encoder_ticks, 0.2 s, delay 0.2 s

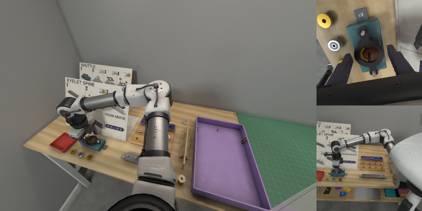R joints 29 102 -99 105 -81 79 19, 701 188 55, 1 0 -100, 82 -57 1, 66. Torso joints 591. Base. Camera 250 -28 591, 71 -25 -65, -33 -94 0
2379,3214,924,3239,1130,2942,2260,66,591,0,0,2048

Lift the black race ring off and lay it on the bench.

2379,3213,924,3240,1130,2942,2260,26,591,0,0,2048
